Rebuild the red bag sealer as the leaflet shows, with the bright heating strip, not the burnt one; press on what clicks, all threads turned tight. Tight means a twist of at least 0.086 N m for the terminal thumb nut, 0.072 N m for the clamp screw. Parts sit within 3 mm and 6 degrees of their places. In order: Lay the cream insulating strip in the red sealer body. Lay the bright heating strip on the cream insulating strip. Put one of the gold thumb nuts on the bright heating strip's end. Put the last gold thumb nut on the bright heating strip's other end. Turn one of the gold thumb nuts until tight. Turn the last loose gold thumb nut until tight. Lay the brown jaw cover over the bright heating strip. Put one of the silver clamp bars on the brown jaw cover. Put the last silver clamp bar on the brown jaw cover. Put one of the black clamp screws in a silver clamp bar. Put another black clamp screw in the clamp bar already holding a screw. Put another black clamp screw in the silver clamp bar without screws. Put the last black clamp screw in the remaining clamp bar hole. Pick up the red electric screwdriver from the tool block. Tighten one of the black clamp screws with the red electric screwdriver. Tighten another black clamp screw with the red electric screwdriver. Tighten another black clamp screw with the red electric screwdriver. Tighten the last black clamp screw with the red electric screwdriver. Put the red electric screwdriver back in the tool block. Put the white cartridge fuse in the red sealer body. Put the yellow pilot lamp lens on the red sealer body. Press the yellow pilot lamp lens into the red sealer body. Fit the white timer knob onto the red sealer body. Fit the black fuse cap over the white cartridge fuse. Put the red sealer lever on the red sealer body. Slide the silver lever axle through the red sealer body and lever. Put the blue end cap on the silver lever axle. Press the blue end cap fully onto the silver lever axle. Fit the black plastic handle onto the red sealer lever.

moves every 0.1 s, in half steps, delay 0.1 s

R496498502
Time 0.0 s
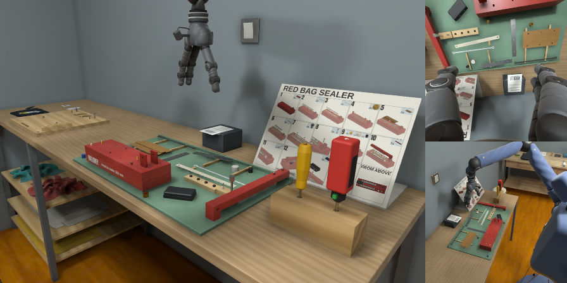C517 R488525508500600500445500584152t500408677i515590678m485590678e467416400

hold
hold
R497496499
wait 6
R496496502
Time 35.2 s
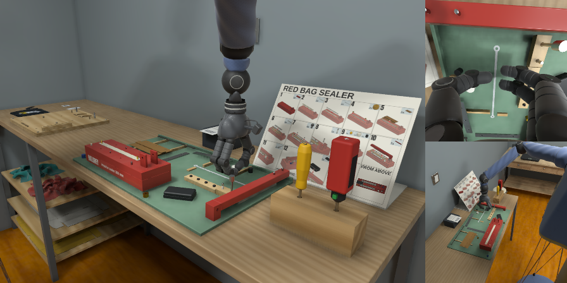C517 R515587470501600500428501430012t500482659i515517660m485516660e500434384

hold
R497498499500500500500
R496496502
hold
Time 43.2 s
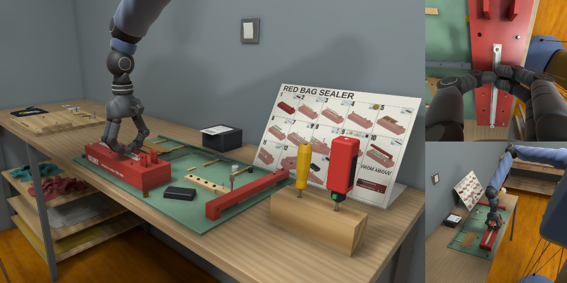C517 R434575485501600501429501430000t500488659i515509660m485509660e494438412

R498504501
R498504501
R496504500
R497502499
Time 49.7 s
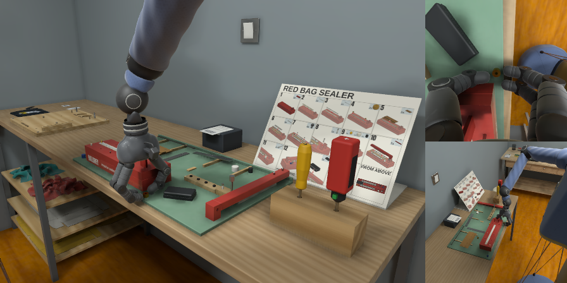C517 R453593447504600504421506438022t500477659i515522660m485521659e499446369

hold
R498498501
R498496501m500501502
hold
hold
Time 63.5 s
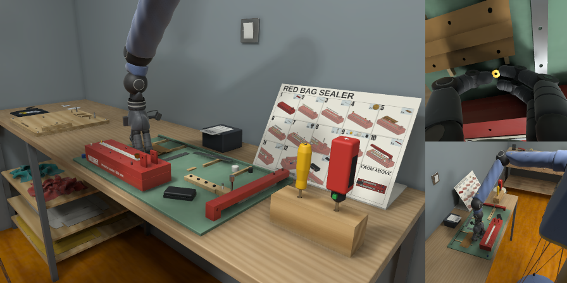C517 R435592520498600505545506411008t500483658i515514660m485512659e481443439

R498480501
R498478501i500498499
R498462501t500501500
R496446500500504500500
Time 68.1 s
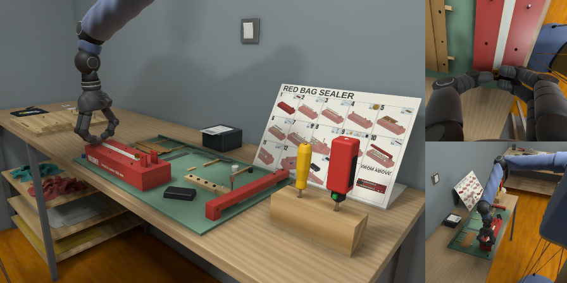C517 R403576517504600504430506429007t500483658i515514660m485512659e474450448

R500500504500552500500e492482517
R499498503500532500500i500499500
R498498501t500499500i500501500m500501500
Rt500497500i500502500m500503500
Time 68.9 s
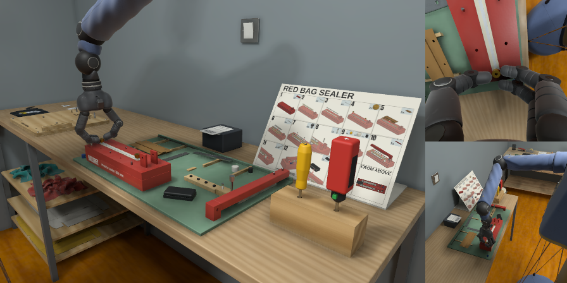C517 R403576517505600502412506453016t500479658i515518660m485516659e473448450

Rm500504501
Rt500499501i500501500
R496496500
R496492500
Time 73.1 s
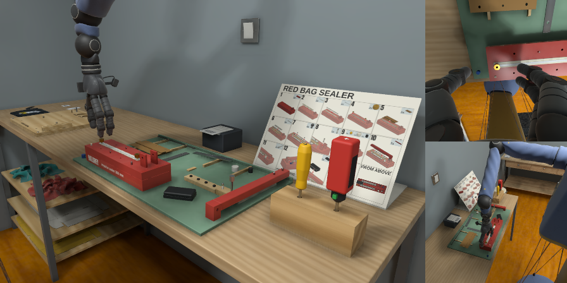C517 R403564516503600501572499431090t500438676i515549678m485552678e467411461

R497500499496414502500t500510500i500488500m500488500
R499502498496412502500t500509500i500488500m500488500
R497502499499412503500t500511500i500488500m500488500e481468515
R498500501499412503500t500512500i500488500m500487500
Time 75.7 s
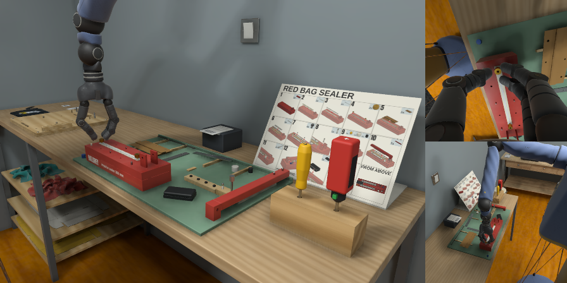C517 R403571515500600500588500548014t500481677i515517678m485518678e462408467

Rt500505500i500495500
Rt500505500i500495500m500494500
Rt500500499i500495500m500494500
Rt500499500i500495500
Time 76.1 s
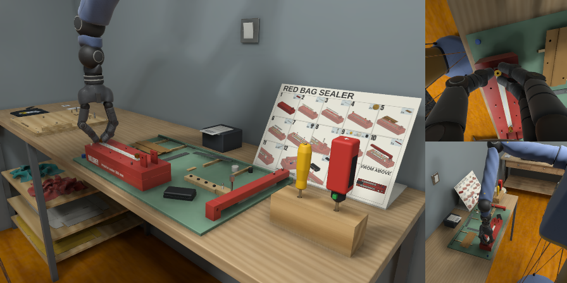C517 R403572515500600500588500548004t500485677i515512678m485512679e462408467

Rt500503499i500499499m500498499
Rt500507498i500498498m500497497
R496498500500506500500m500497498
R496498502500544500500
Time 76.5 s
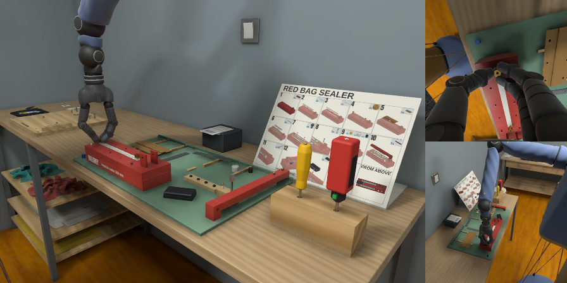C517 R403572515500600500588500548002t500486677i515511678m485510678e462408467

R497498503499582498500
R499498503499600498500
R500498504499604498500
R499500503499604498500e522544477
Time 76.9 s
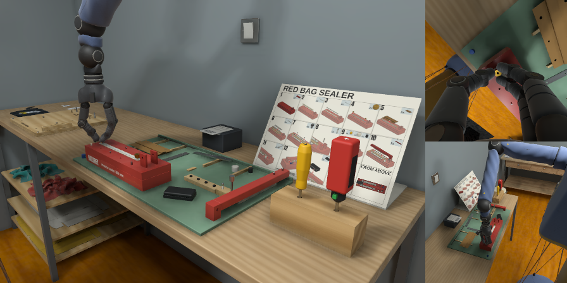C517 R403572516500600500599500490001t500487677i515510677m485510678e467418461

R499500503499602498500
R499498503499598498500
R499498503499598498500
R501498502501598497500
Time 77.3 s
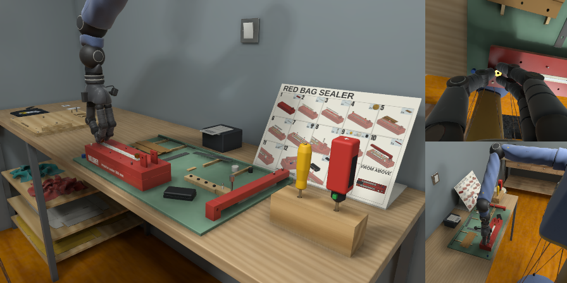C517 R404571516500600499557499418001t500487677i515510677m485511679e471427456

R501500502501598497500e515542476
R500500500499598498500
R500498500499598498500
R500500500499600498500e512538477
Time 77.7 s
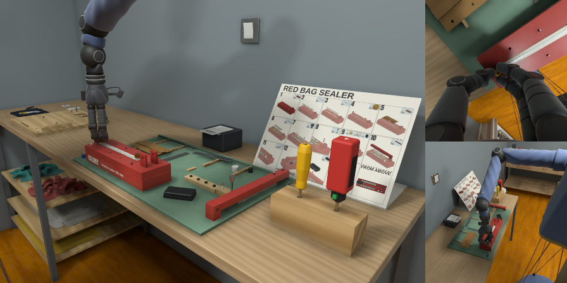C517 R404572517500600499496499400001t500487677i515509677m485511679e474436451

R499500498499600498500
R499498498499600498500m500495498
R499498498499598498500
R499500498499598498500
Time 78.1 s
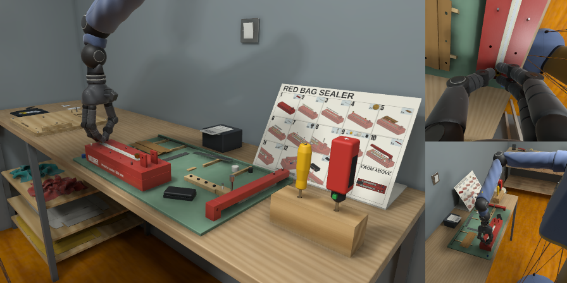C517 R405571516500600500428500430001t500487676i515509677m485510679e476445447

R497500499499598498500e503534483
R497498497499598498500
R497500497499596498500
R497500497500596500500
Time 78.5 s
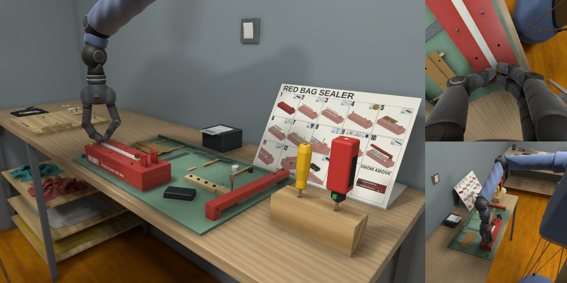C517 R405571516500600499400500497000t500487677i515509677m485510678e476453443

R497498497502594499500e502528484
R495500498499596498500
R496500500499594498500
R494498501499594498500i500500501
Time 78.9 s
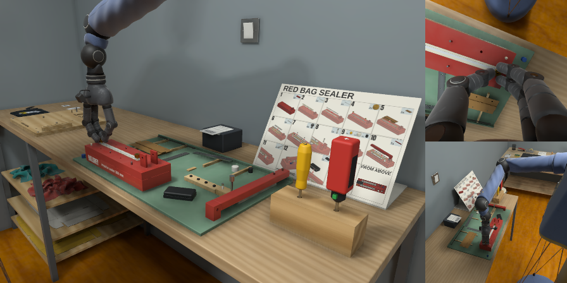C517 R405572515500600500423500564000t500487676i515509677m485510678e476459440

R494498501499592498500
R494500501500588500500i500499500m500496499e500498500
R496500500500586500500e502482505
R494498501499588498500
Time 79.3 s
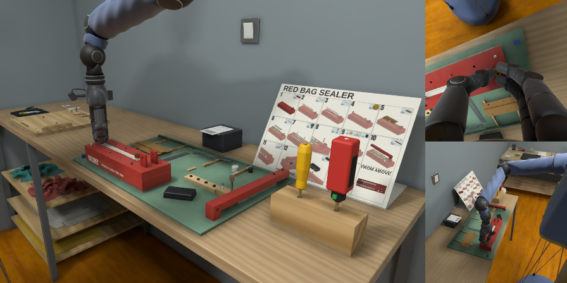C517 R404571515500600500480500598000t500487676i515509677m485510678e476460440

R495498502499594498500e499520492
R496500502500574500500t500502499m500498499
R496500502500534500500t500501500m500500499
Rt500498500i500502500m500502500
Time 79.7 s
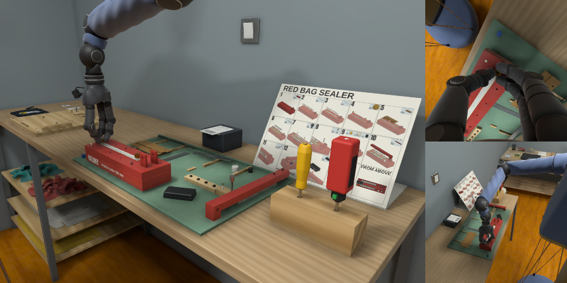C517 R404572515500600499537501593000t500487676i515509677m485510679e475464439

Rt500497500i500503500m500503500
R498498501502500499500t500496500i500505500m500504500
Rt500495500i500508501m500507500
Ri500508501
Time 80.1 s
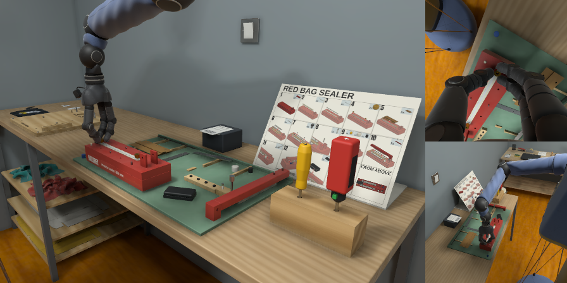C517 R404572515500600500538500592007t500483677i515512677m485514678e475464439

Rt500499500i500505501m500503500
hold
hold
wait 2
R498498501500460500500
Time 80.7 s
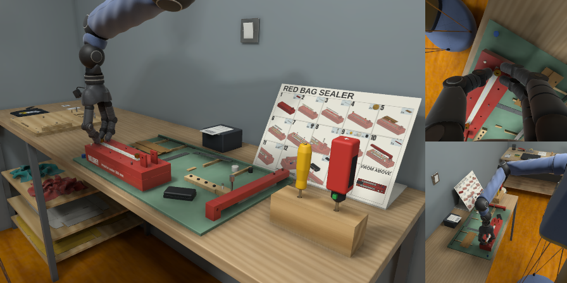C517 R404572515500600500538500593014t500481677i515518678m485518678e475464439

R500496500500420500500
R500496500500406500500e505468511
R500498500500406500500
R500498500500406500500
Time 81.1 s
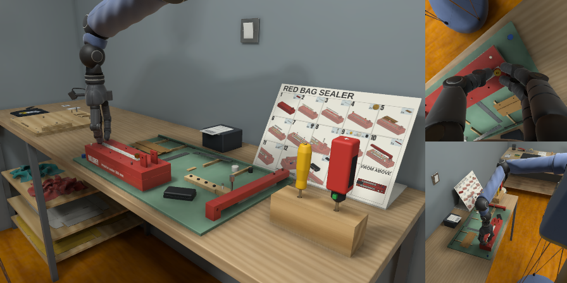C517 R404571515500600500474500596014t500481677i515518678m485518678e476458441

R499498503500406500500
R499496503500406500500e501466513
R499496503500404500500
R499498503498406501500
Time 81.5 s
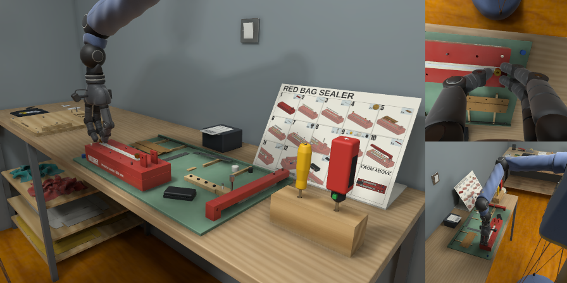C517 R405571515500600500417500555014t500481677i515518678m485518678e476451444

R499500503499406503500e499468513
R499498503501404502500
R497496503501402502500
R497496503500400500500e497462517
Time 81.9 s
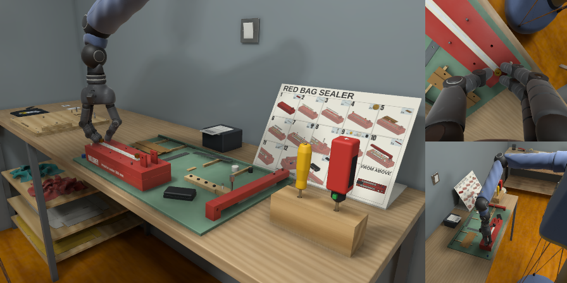C517 R405571516500600500401500486014t500481677i515518678m485518678e476444447

R497498503500400500500
R495498502500402500500
R495498502501402502500e493458519
R495498502501402502500
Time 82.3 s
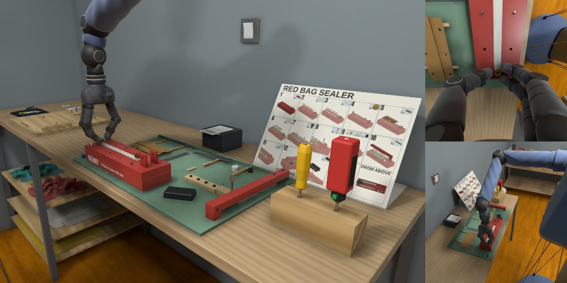C517 R404571516500600499438500422014t500481677i515518678m485518678e474435452

R496496502500402500500
R494496501500402500500
R494496501501402502500e489458518
R496500500501402502500
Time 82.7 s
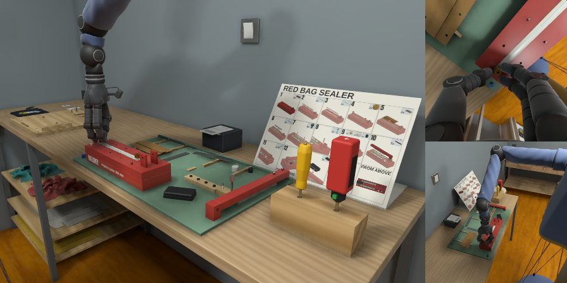C517 R404571516500600499507499400014t500481677i515518678m485518678e471426457

R496498500501400502500
R495498498500400500500e480458524
R497496499500400500500
R496496500501398502500
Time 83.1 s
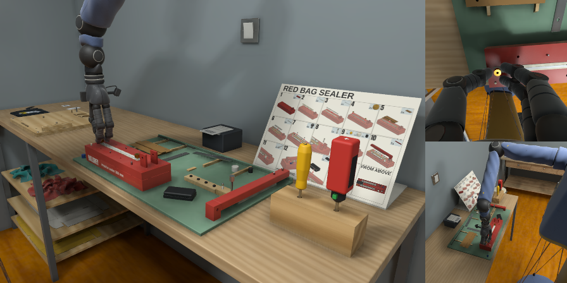C517 R403571516501600500574499433014t500481677i515518678m485518678e466416463

R495498498501398502500e474456525
R497498497500398500500
R498498496500398500500
R498498496499396503500
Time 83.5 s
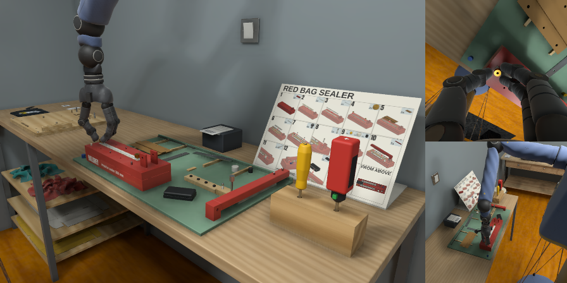C517 R403571516501600500600499504014t500481677i515518678m485518678e460406468

R499498498499402503500
R497498499500440500500
R497500499500480500500t500505500i500496500m500495500e508508494
Ri500495500m500494500
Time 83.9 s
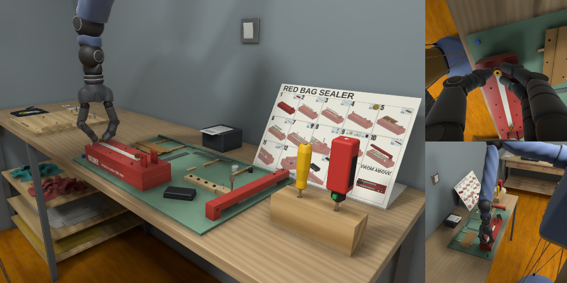C517 R403572515500600500587500548013t500482677i515517678m485517678e456402471

R500500500500500500500t500505500m500494500
Rt500505500i500495500m500494500
Rt500501500i500495500m500494500
Ri500495500
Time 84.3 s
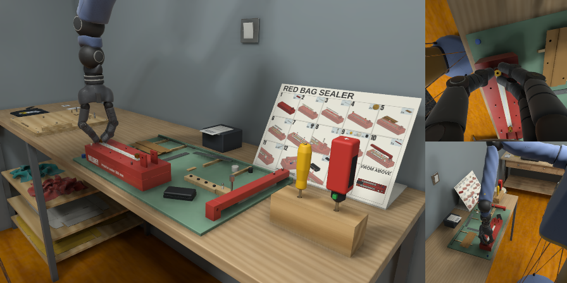C517 R403572515500600500587500549003t500486678i515512678m485511679e457402471

Rt500503499i500499500m500498499
Rt500507498i500499499m500496498
R497498499500508500500t500508497i500499499
R496498502500544500500t500507498m500496498
R497500503500582500500i500498499
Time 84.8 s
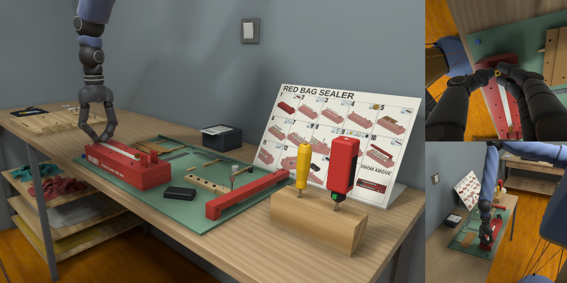C517 R403572515500600500590500543001t500487677i515511678m485510679e458404469

R497500503499600498500t500505498m500495498
R499498503499604498500
R499500503499604498500e526548475
R499500503501602497500
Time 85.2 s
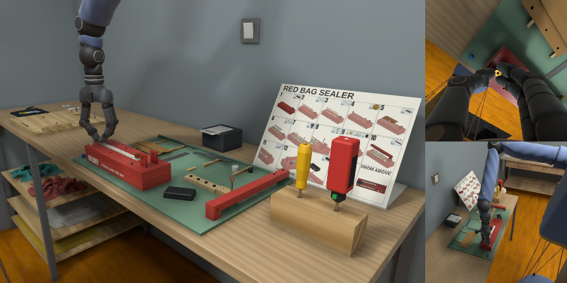C517 R403572516499600499592500460001t500486677i515510678m485510679e465415463

R499498503501602497500
R499500503499602498500
R501500502499600498500e515544480
R501498502499598498500
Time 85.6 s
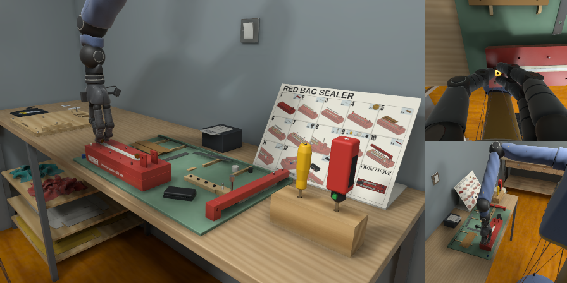C517 R404572517500600500547500412001t500487677i515510678m485510679e470424458

R500498500499598498500
R500500500499598498500
R500500500499598498500e513544476
R499498498499600498500
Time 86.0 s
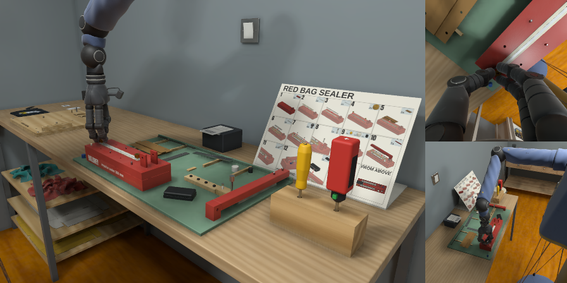C517 R404572517500600499475499403001t500487677i515510678m485510679e473434452

R499500498499600498500e510542478
R499500498499600498500
R499498498499598498500
R499500498499598498500e505536482
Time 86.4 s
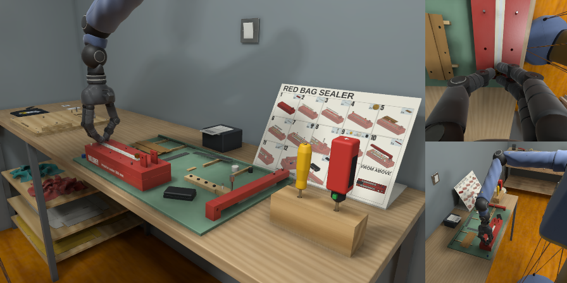C517 R405572516500600499415499447001t500487677i515510678m485510679e475443448

R497500497499598498500
R497498497499598498500
R497500497499596498500
R495500498499596498500e502534484
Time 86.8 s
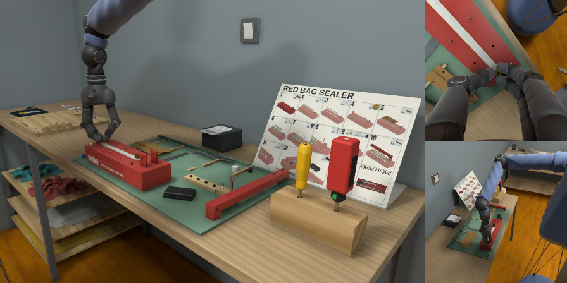C517 R405572515500600499402500518000t500487677i515510677m485510679e476451444

R495498498499596498500
R495500498501594497500
R494500501501594497500e499530487
R494498501500594500500
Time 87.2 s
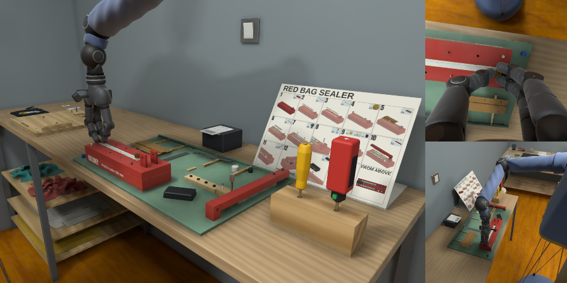C517 R405572515500600500438500579000t500487677i515510677m485510679e476457441

R494500501500594500500
R496500500499592498500e496528491
R495498502499590498500
R495500502499586498500e501496502
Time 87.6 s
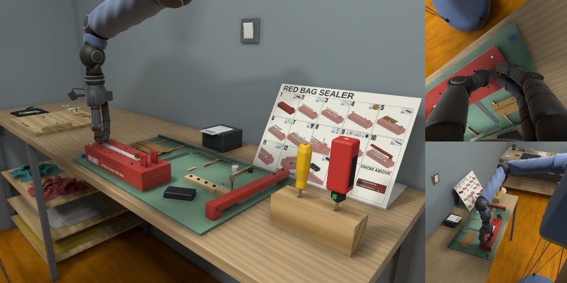C517 R404572515500600500504500600000t500487677i515509677m485510679e475464439

R496500502500560500500t500503498i500500499m500497498e504472509
Rt500499499i500504500m500502499
R496498502500504500500t500495500i500508501m500507500
R498498501t500495500m500507500
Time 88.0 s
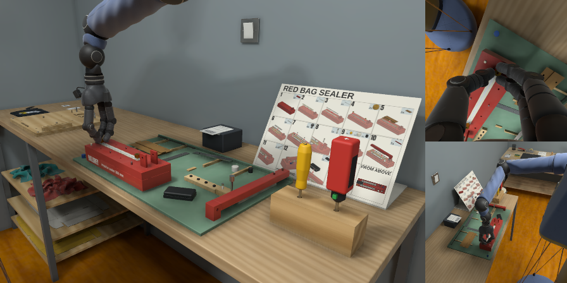C517 R404572515500600500538500593002t500486677i515510677m485511678e475460440

Rt500495500i500507501m500507500
Rt500498500i500503501m500503500
Ri500501500
hold
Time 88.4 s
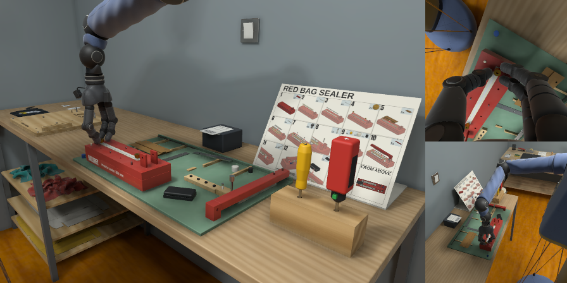C517 R404572515500600500538500593014t500481677i515518678m485518678e475460440

hold
R497496499500458500500
R500494500500416500500
R500494500500404500500e505466511
R498498501501406502500
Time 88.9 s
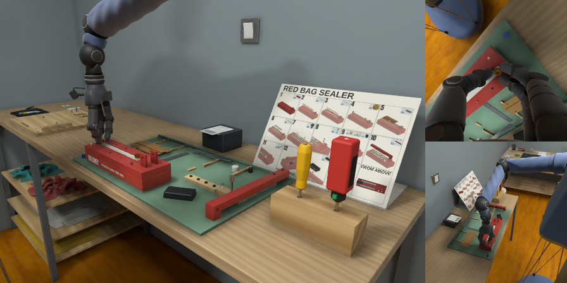C517 R404571515500600500490500600014t500481677i515518678m485518678e476455442

R501498502501404502500e504464509
R501496502500404500500
R499498503500406500500
R499498503500404500500
